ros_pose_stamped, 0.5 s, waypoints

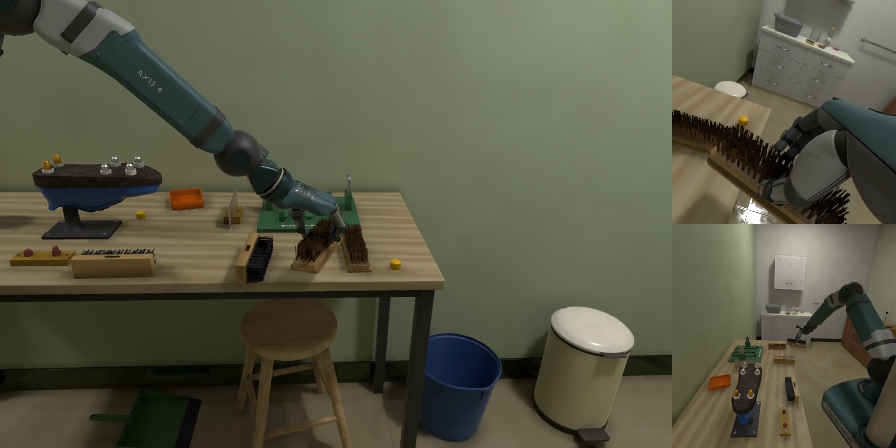R 726 22 129, 22 32 -92, 89 -45 6, 36, tips 15 19 124, 21 71 125, 4 69 125. Base. Camera 459 -779 522, 32 86 -40, 94 -34 2
pose: {position: {x: 0.7260, y: 0.0220, z: 0.1293}, orientation: {x: -0.831, y: -0.519, z: -0.184, w: 0.080}}
gripper: {position: 0.0359}
thumb: {thumb_x: 0.0151, thumb_y: 0.0192, thumb_z: 0.1245}
index: {index_x: 0.0214, index_y: 0.0712, index_z: 0.1254}
middle: {middle_x: 0.0041, middle_y: 0.0689, middle_z: 0.1252}
base: {forward: 0.0000, left: 0.0000, turn_left: 0.000}

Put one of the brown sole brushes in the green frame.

pose: {position: {x: 0.7270, y: 0.0196, z: 0.1289}, orientation: {x: -0.832, y: -0.518, z: -0.184, w: 0.080}}
gripper: {position: 0.0212}
thumb: {thumb_x: 0.0161, thumb_y: 0.0311, thumb_z: 0.1225}
index: {index_x: 0.0211, index_y: 0.0627, index_z: 0.1236}
middle: {middle_x: 0.0041, middle_y: 0.0662, middle_z: 0.1242}
base: {forward: -0.0046, left: 0.0007, turn_left: 0.080}
